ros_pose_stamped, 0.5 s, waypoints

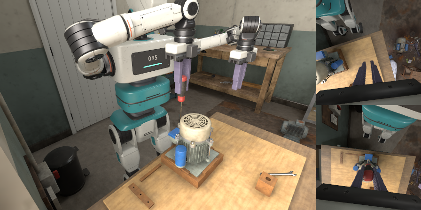R 365 -18 332, 0 0 -100, -15 99 0, 28. L 396 293 269, 0 0 -100, -1 100 0, 18. Base. Camera 806 -425 597, -72 49 -49, 57 82 -2
right_pose: {position: {x: 0.3649, y: -0.0185, z: 0.3316}, orientation: {x: 0.074, y: -0.997, z: 0.002, w: 0.000}}
right_gripper: {position: 0.0285}
left_pose: {position: {x: 0.3964, y: 0.2926, z: 0.2692}, orientation: {x: -0.006, y: 1.000, z: 0.000, w: 0.000}}
left_gripper: {position: 0.0176}
base: {forward: 0.0000, left: 0.0000, turn_left: 0.000}

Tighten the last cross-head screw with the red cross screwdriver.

right_pose: {position: {x: 0.3649, y: -0.0185, z: 0.3256}, orientation: {x: 0.096, y: -0.995, z: 0.002, w: 0.000}}
right_gripper: {position: 0.0003}
left_pose: {position: {x: 0.3962, y: 0.2924, z: 0.2701}, orientation: {x: -0.006, y: 1.000, z: 0.000, w: 0.000}}
